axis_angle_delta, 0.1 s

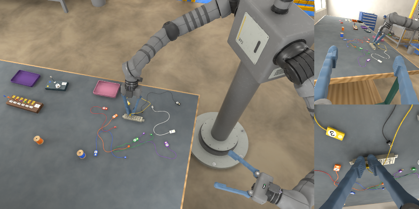R 692 -7 27, 22 35 -91, -85 52 0, 6. L 424 452 187, 65 -76 -7, -76 -65 2, 124. Camera 730 610 1016, -16 -52 -84, -95 31 -2

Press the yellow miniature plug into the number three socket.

right position: 0.0 0.0 -0.4; rotation: -0.65 0.73 0.21 0.2; gripper: 0.0
